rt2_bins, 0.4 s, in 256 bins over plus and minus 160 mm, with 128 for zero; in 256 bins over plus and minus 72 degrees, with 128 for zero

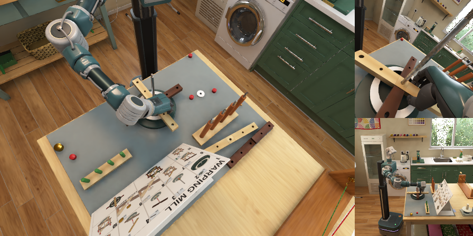R 561 -157 71, -10 9 -99, -28 95 11, 27, tips 14 26 124, 20 67 125, 5 68 125, -12 68 122, -28 63 109. Base. Camera 882 -275 726, -35 24 -91, 40 91 9

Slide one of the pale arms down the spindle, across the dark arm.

0 127 128 126 128 128 128 223 128 128 128 128 128 128 128 128 128 128 128 128 128 128 128 128 128 128
